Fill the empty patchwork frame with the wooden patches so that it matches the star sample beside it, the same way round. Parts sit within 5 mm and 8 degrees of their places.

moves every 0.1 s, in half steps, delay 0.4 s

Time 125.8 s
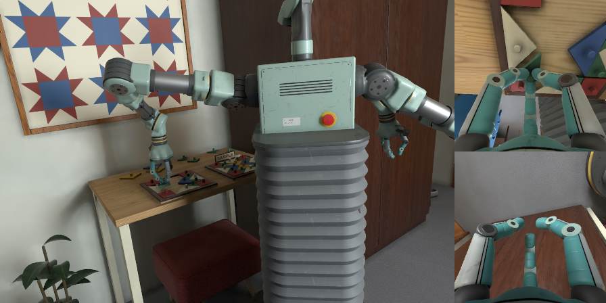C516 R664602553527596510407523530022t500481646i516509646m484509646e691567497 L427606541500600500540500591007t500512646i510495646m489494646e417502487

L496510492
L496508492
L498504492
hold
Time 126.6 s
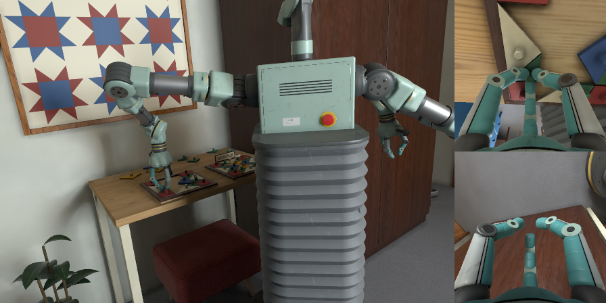C516 R664602553527596510407523530022t500481646i516509646m484509646e691567497 L426612540500600500541500591007t500512646i510495646m489494646e416504490

hold
L500496498t500496498i495503497m505503497
Lt500499500i500501500m501500500
Lt500502500i501499500m499499500
Lt500503500i502499500m498499500
Lt500504500i503498500m497498500
Lt500504500i503498500m497498500
Li504498500
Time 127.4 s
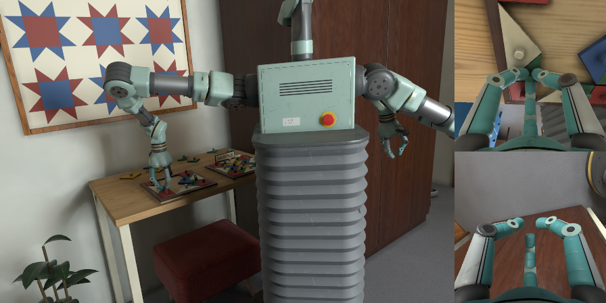C516 R664602553527596510407523530022t500481646i516509646m484509646e691567497 L426612540500600500541500591009t500512646i510494646m488494646e416504490

Lt500502500m498499500
Li502499500
hold
hold
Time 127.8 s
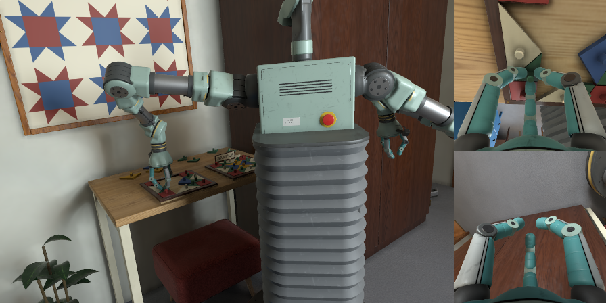C516 R664602553527596510407523530022t500481646i516509646m484509646e691567497 L426612540500600500541500591017t500517646i514492647m485492646e416504490

L502480500t500501500
L502462506500496500500
L507446534500484500500
L515442568500468500500
L522454608500454500500e483534562
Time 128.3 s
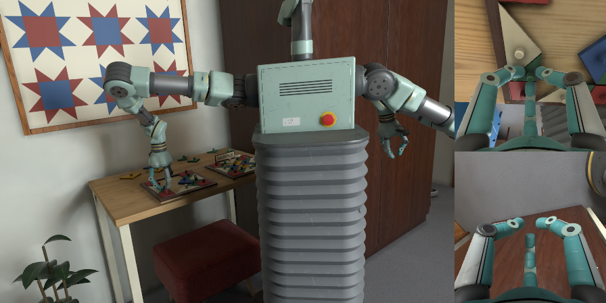C516 R664602553527596510407523530022t500481646i516509646m484509646e691567497 L426612540500600500541500591021t500518646i516491647m484491646e416504490

L528468634500446500500e479556592
L530482650500442500500e480570614
L532490654500440500500e488572628
L532496654500438500500e498576634
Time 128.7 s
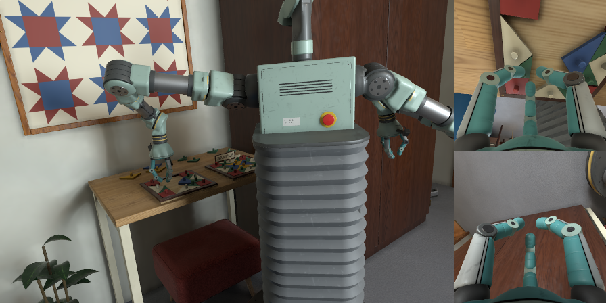C516 R664602553527596510407523530022t500481646i516509646m484509646e691567497 L427603547500600500530500595022t500519646i516491647m484491646e417503490

L532496654502438502500
L534496655502438502500
L534496655502438502500
L534498657500438500500
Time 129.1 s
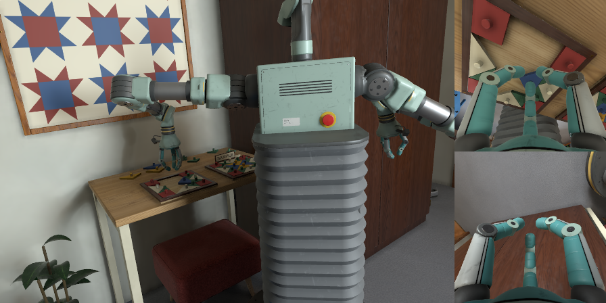C516 R664602553527596510407523530022t500481646i516509646m484509646e691567497 L432601572500600499497501600022t500519646i516491647m484491646e413513507

L532498656500438500500
L532500654502440500500
L532502652502440502500
L532506648502442502500
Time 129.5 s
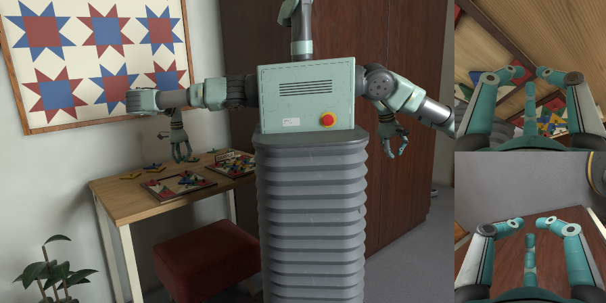C516 R664602553527596510407523530022t500481646i516509646m484509646e692567497 L437601602500600500457500591022t500519646i516491647m484491646e418528536

L530508640502444502500
L524508614502456502500
L517506582502470502500
L507502546502484502500
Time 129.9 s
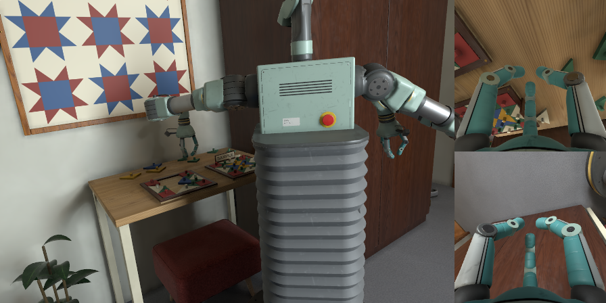C516 R664602553527596510407523530022t500481646i516509646m484509646e692567497 L442601625500600499432501573022t500519646i516491647m484491646e426535553

hold
hold
hold
hold
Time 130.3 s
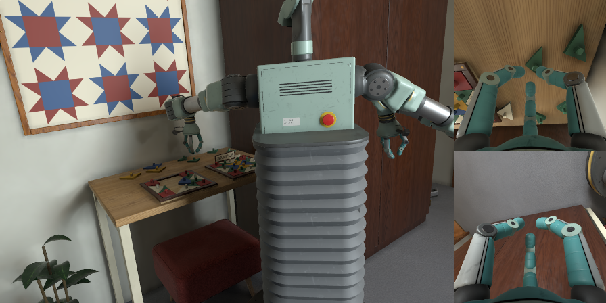C516 R664602553527596510407523530022t500481646i516509646m484509646e692567496 L446603645500600499416500554022t500519646i516491647m484491646e444538574

hold
L500514498
L498532498
L498544496
L498546498t500497500i496502500m503502500
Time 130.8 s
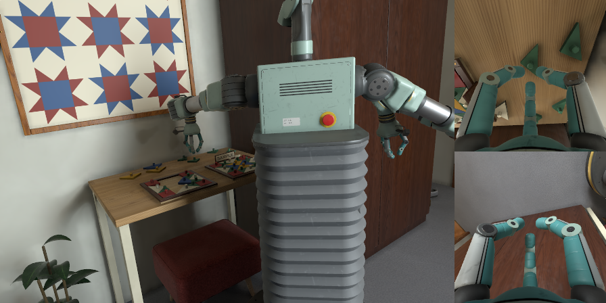C516 R664602553527596510407523530022t500481646i516509646m484509646e692567496 L446603645500600500415500553022t500519646i516491647m484491646e445539575

L500536496t500496500m504502500
L502524498i496502500m504502500
Lt500496500i495503500m504502500
L500502498t500496500m504502500
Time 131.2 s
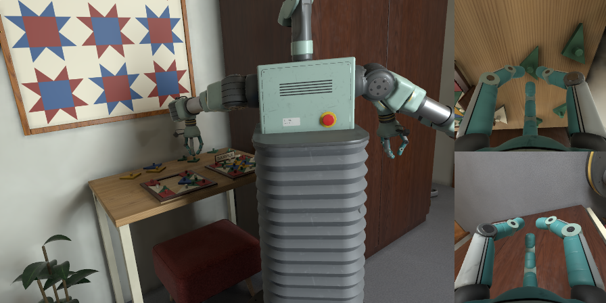C516 R664602553527596510407523530022t500481646i516509646m484509646e692567496 L445608646500600500415500553022t500519646i516491647m484491646e446541575

L500498498t500496501i495503500m504502500
L500496498t500499500i498501499m501501499
L500482498t500497498i494504496m505503497
L500464496t500493495i490506493m510506494
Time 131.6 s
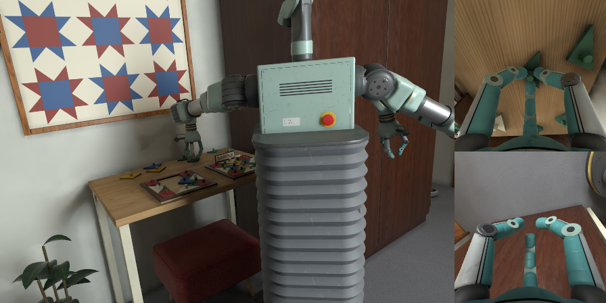C516 R664602553527596510407523530022t500481646i516509646m484509646e692567496 L446613645500600500415500553012t500515646i512493647m488493646e447543575

L498444482500502500500t500492495i489507493m511506493
L499438462500510500500i490506494m511506494
L495444426500532500500
L492456390500558500500
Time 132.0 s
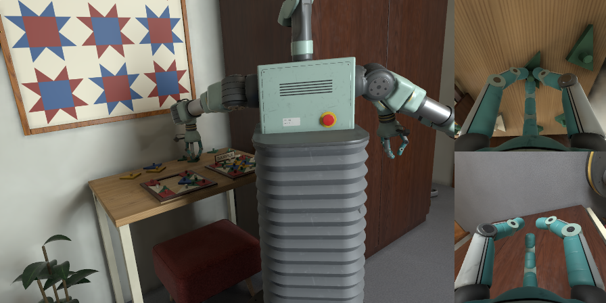C516 R664602553527596510407523530022t500481646i516509646m484509646e692567496 L446613645500600500415500553009t500514647i510494647m489494647e447543575

L488474358498582500500
L488486340498598498500
L489494328498606498500
L489496326498610498500
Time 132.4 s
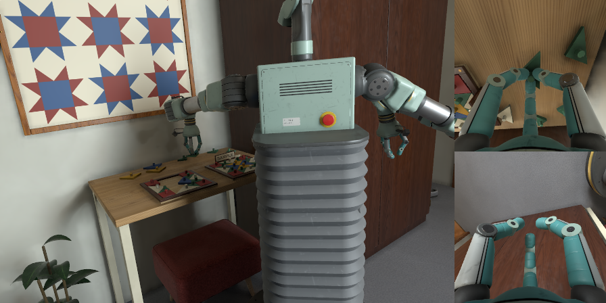C516 R664602553527596510407523530022t500481646i516509646m484509646e692567496 L445603639499600501421499561007t500513646i509495646m490494646e436537566

L489496324498612498500
L489496324498612498500
L489498326498612500500
L489498326498612500500e478430364
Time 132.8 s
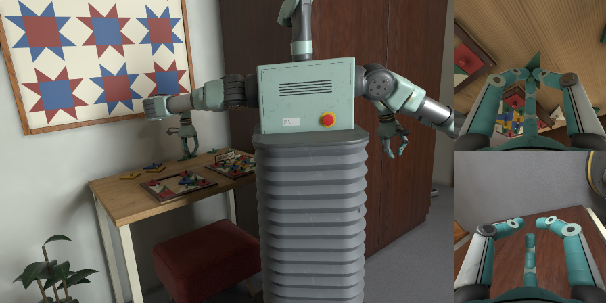C516 R664602553527596510407523530022t500481646i516509646m484509646e692567496 L443601612499600501465499594007t500513646i509495646m490495646e420531542

L489498326498612500500
L489500326498610498500
L489506330498608498500
L488510338498604498500
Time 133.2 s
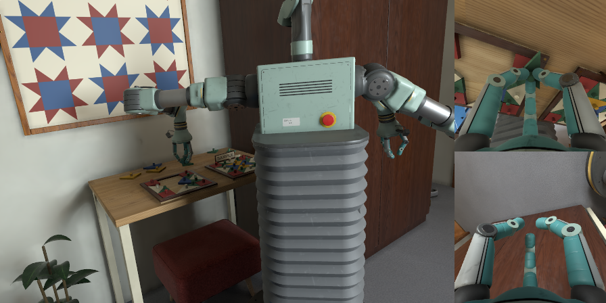C516 R664602553527596510407523530022t500481646i516509646m484509646e692567497 L441601587499600500521500598007t500513646i509495646m490495646e415522524

L492510366500586498500e525436408
L494506398500562498500
L497504438500534500500
hold
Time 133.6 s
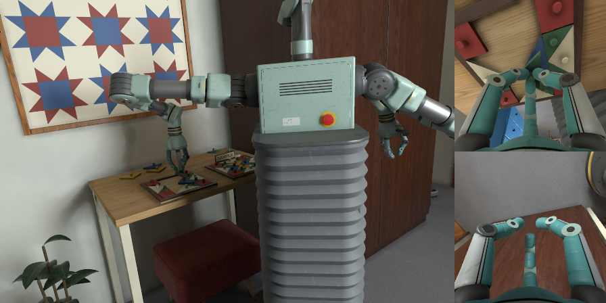C516 R664602553527596510407523530022t500481646i516509646m484509646e691567496 L438601558499600500576501566007t500513646i509495646m490495646e414509501

L500500490498504500500
L500498498
hold
L500496498500500500500
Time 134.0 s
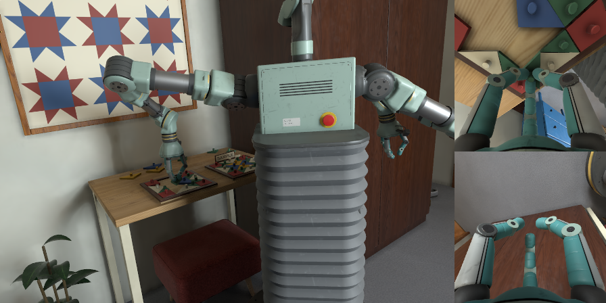C516 R664602553527596510407523530022t500481646i516509646m484509646e692567497 L437603538500600500596500529007t500513646i509495646m490495646e418499487

hold
L500502500
L498516500500502500500
L496526502500504500500
